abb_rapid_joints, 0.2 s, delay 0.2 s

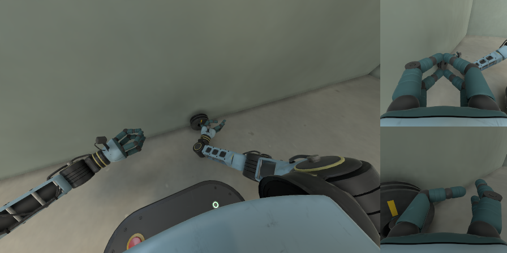R joints 21 21 -53 57 113 81 33, 553 -364 100, 69 -72 7, -72 -69 1, 25, tips 18 25 104, 19 66 131, -19 66 131, -19 -91 115. L joints 47 62 -80 112 15 21 133, 460 48 287, 37 -93 -5, -93 -37 1, 0, tips 19 5 130, 19 -8 130, -19 -7 130, -19 6 130. Torso joints 18. Base. Head -22 52. Camera 124 -30 710, 57 -23 -79, -38 -93 0
T_ROB_R: MoveAbsJ [20.6,21.1,-52.6,56.9,113.3,80.7,32.8], vmax, fine, tool0;
T_ROB_R: g_MoveTo 25.3;
T_ROB_R: Set_thumb [18.4,24.6,103.8];
T_ROB_R: Set_index [18.6,66.1,130.8];
T_ROB_R: Set_middle [-18.6,66.1,131.1];
T_ROB_R: Set_ring [-18.6,-91.3,115.3];
T_ROB_L: MoveAbsJ [47.3,62.3,-79.9,112.5,14.8,21.1,133.1], vmax, fine, tool0;
T_ROB_L: g_MoveTo 0.0;
T_ROB_L: Set_thumb [18.6,5.3,130.3];
T_ROB_L: Set_index [18.6,-7.8,130.3];
T_ROB_L: Set_middle [-18.6,-6.9,130.3];
T_ROB_L: Set_ring [-18.6,6.2,130.0];
Set_torso [17.6];
Set_base [0.0,0.0,0.0];
Set_head [-22.1,52.0];

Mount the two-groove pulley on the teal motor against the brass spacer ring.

T_ROB_R: MoveAbsJ [20.2,22.4,-51.9,60.4,113.4,81.7,35.6], vmax, fine, tool0;
T_ROB_R: Set_thumb [18.4,24.1,104.3];
T_ROB_R: Set_index [18.6,65.5,131.1];
T_ROB_R: Set_middle [-18.6,65.4,131.1];
T_ROB_R: Set_ring [-18.6,-90.3,116.7];
T_ROB_L: MoveAbsJ [46.9,62.3,-79.7,112.4,14.9,21.3,132.7], vmax, fine, tool0;
T_ROB_L: g_MoveTo 0.1;
T_ROB_L: Set_thumb [18.6,4.2,129.2];
T_ROB_L: Set_index [18.6,-4.2,129.2];
T_ROB_L: Set_middle [-18.6,-3.8,129.4];
T_ROB_L: Set_ring [-18.6,3.9,128.9];
Set_torso [19.1];
Set_base [0.0,0.2,0.0];
